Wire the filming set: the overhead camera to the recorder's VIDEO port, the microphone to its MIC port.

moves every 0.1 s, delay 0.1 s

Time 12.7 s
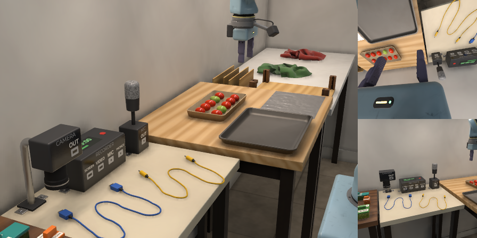C520 R545568559499600500457499410072e608501510

hold
B500505500
B500517500
B500530500
B500535500
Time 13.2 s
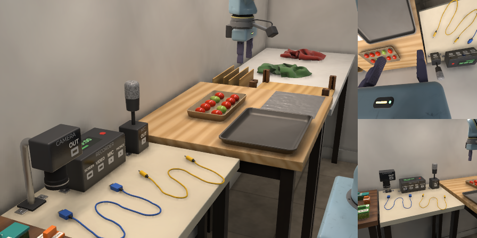C520 R543568555499600500457499410072e607501507

B499526500
hold
hold
hold
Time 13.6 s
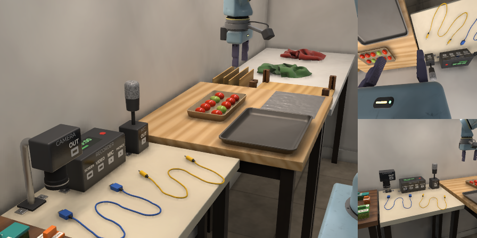C520 R539568546499600500457500410072e602501497

hold
hold
hold
hold
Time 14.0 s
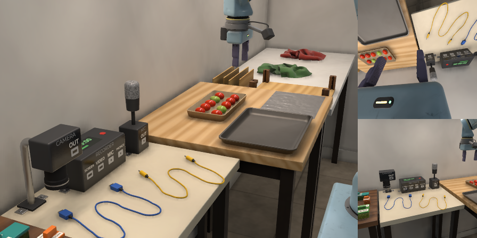C520 R539568547499600500457499410072e602501498

R495504497
R488509494501501501495
R477516489502502503500
R469522485502503503492
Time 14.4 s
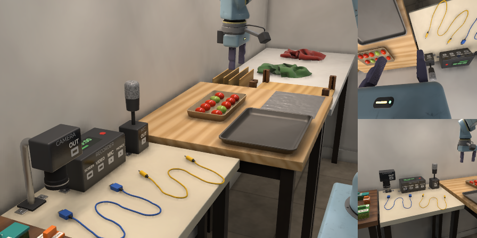C520 R534572544497600501455500411067e600501499

R463527482502503503500
R461528481503503504497
R462528480503503505500
R462528481503503504496
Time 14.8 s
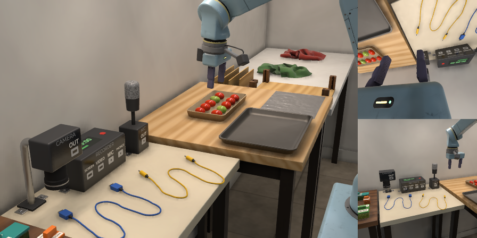C520 R519583537493600504452501412060e593503501

R461529481503503504500
R461528481502503504496
R462527481502503505500
R462527482503503505496
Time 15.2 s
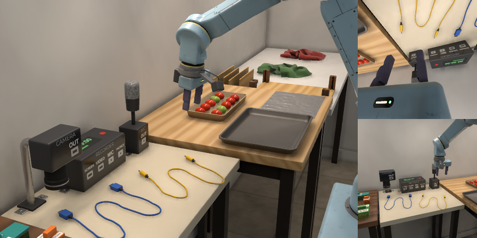C520 R502595528488599508447500415052e581508503

R462527482503503504500
R461528481503503504496
R461528481503503504500
R462528481502503504496
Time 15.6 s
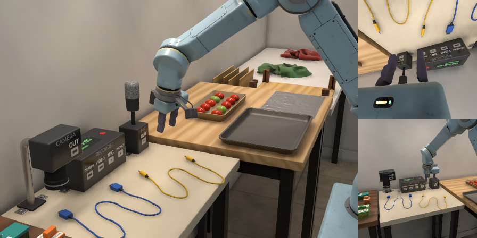C520 R483609518481597514443501418043e562518500

R462528481502503504500
R462528481503503504497
R462527481503503504500
R464526483503503504500
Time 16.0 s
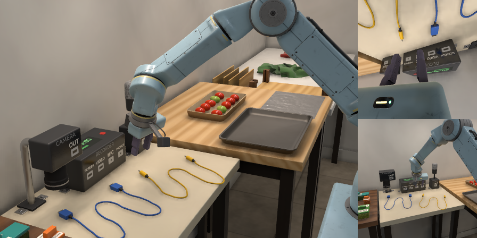C520 R469620511477596518440500420036e551527495

R469525485502503504500
R476521488501502503500
R484516492
R491511496501500501497
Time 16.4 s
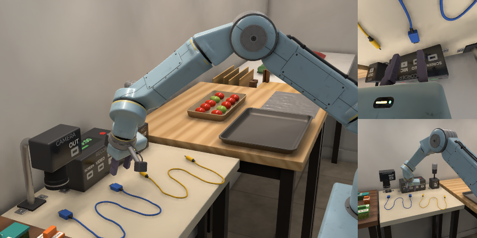C520 R456631504474594521437499423036e538540489

R496506498
R498503499500500500500
hold
hold
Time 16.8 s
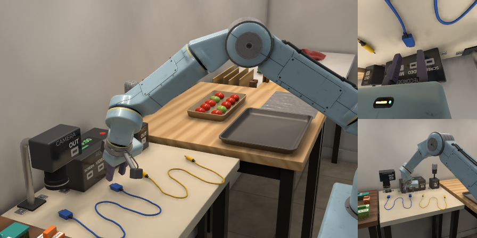C520 R454633504474594521437500423033e537542488

hold
R501506500
R502512500
R502517500
R502518501
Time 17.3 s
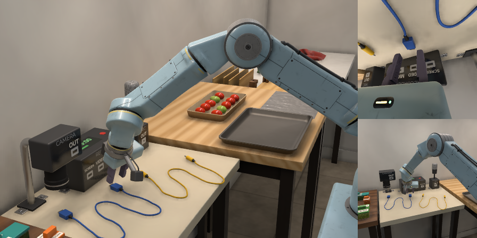C520 R455636504473594521437500423033e536544488

R501515501
R500508500
hold
R500501500
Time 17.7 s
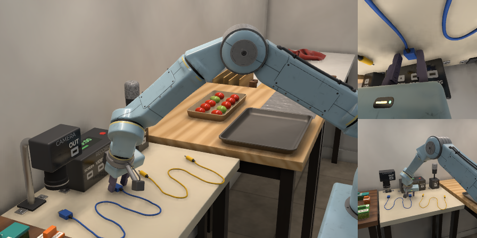C520 R455641504473594521437500423033e535546488

R501501500499500500467
hold
R500501500500500500500
hold
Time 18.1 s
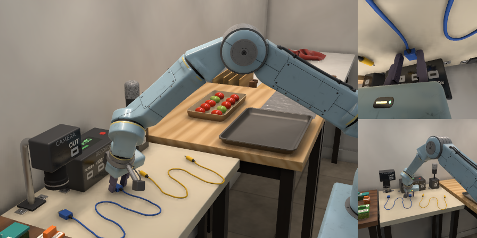C520 R456641504474594521437499423020e535545488

hold
hold
hold
hold
R500493500
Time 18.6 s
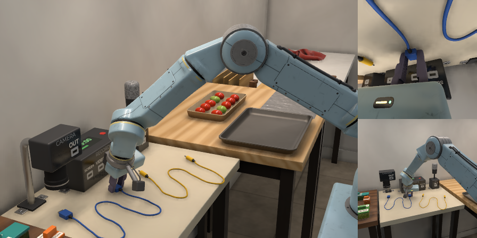C520 R455641504473594521437499422020e535545488

R500486502500498500500
R500482509500493500500
R500483515500488500500
R499488517500487500500
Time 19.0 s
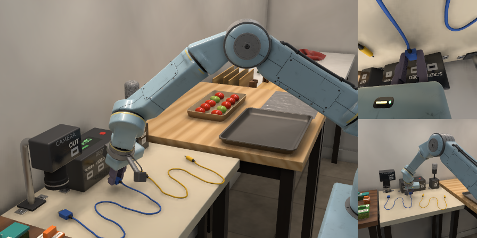C520 R455635508472594518445499417020e538542493

R497493515500488501500
R494497512500491501500
R493499509500495500500
R494500505
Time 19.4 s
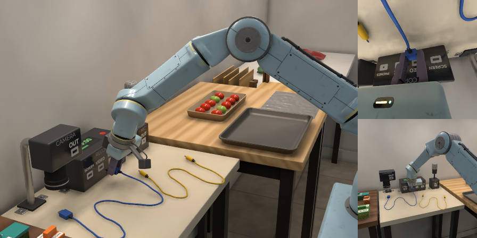C520 R453632513469594514457499410020e539543500

R496500502
hold
R499500501
hold
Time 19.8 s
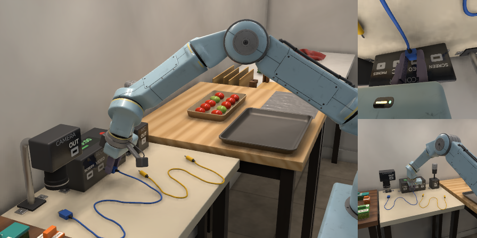C520 R452633514469594514457499410020e538544500

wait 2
R498500501
R496500502
R494501503
R494501503499500500500
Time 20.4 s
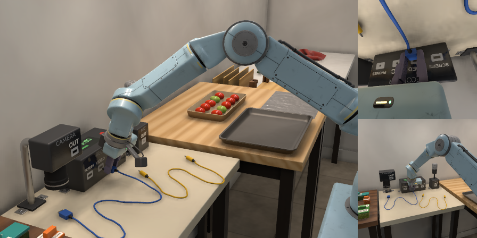C520 R451633514469594514457499410020e538545500

R495501503
R495500503
R494500503
R493500503
